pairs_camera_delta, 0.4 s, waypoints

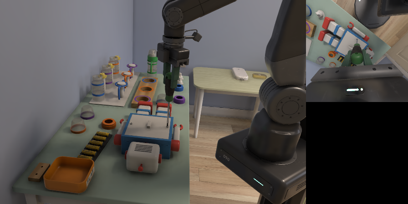R 57 -65 877, -5 89 44, 54 40 -74, 31. Base. Camera 585, 4 -89 -45

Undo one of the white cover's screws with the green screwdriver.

position x=+3 y=+4 z=+1 rotation rx=+2.5 ry=-49.2 rz=-24.6 grip=-10 | base forward=+0 left=+0 turn_left=+0.0
